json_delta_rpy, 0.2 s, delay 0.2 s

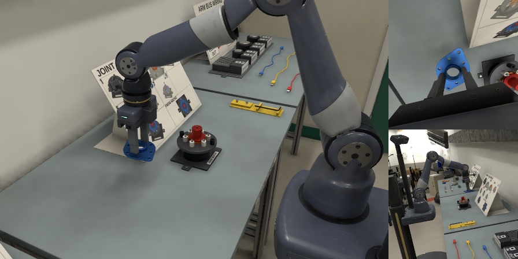R 543 108 118, 4 0 -100, 4 -100 0, 41. Base. Camera 114 700 584, 36 -78 -51, -91 -42 0

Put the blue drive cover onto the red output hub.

{"arm": {"position": {"x": -24.3, "y": -39.5, "z": 8.6}, "rotation": {"roll": -0.1, "pitch": -0.7, "yaw": 7.0}, "grip": 0.29}}
